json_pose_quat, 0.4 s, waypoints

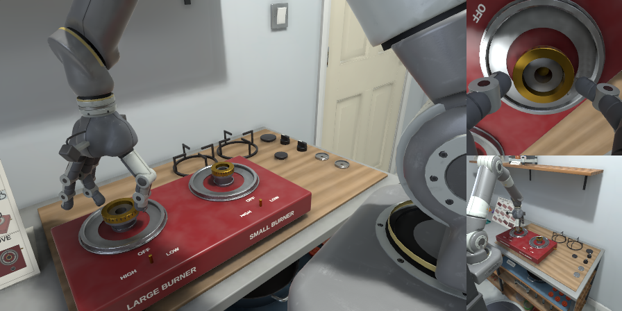R 578 117 962, 0 3 -100, 88 48 2, 70, tips 0 -48 176, 30 96 176, 0 45 178, -30 94 176. Base. Camera 46 322 1289, 64 -64 -43, -73 -68 -6
{"arm": {"position": [0.578, 0.117, 0.962], "rotation": [0.007, -0.512, -0.859, -0.014], "gripper": 0.070, "thumb": [0.000, -0.048, 0.176], "index": [0.030, 0.096, 0.176], "middle": [0.000, 0.045, 0.178], "ring": [-0.030, 0.094, 0.176]}, "base": [0.000, 0.000, 0.000]}

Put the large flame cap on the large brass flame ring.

{"arm": {"position": [0.589, 0.060, 0.976], "rotation": [0.013, -0.579, -0.815, -0.016], "gripper": 0.071, "thumb": [0.000, -0.049, 0.176], "index": [0.030, 0.118, 0.162], "middle": [0.000, 0.046, 0.178], "ring": [-0.030, 0.115, 0.165]}}
